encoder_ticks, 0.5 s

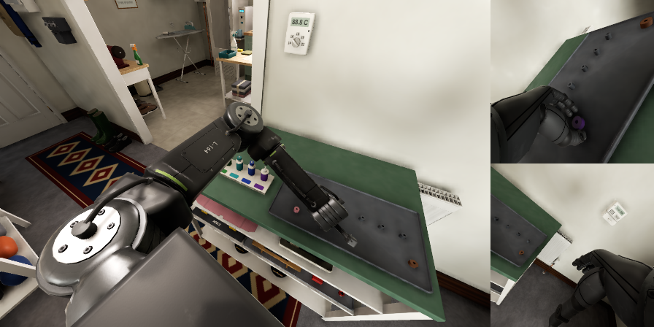R joints -67 75 94 125 87 -80 21, 376 -428 282, 0 0 -100, 100 0 0, 81, tips 13 -10 103, 18 89 104, 3 90 105, -11 90 102, -24 88 86. L joints 90 16 -119 107 39 -65 103, 481 -18 22, 0 0 -100, -99 17 0, 32, tips 13 -17 105, 19 -61 106, 6 -62 105, -8 -34 55, -18 -33 50. Torso joints 741. Base. Head 38 46. Camera 117 47 562, 55 43 -72, 61 -79 0
1290,2906,3116,3473,3043,1133,2286,81,13,-10,103,18,89,104,3,90,105,-11,90,102,-24,88,86,3074,2229,697,3268,2497,1306,3219,32,13,-17,105,19,-61,106,6,-62,105,-8,-34,55,-18,-33,50,741,0,0,2048,2478,2569

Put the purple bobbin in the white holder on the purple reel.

1290,2906,3116,3473,3043,1133,2286,81,13,-10,103,18,89,104,3,90,105,-11,90,102,-24,88,86,3069,2228,695,3264,2491,1308,3220,22,13,-23,105,19,-54,106,6,-57,105,-8,-34,55,-18,-33,49,741,0,0,2048,2477,2569
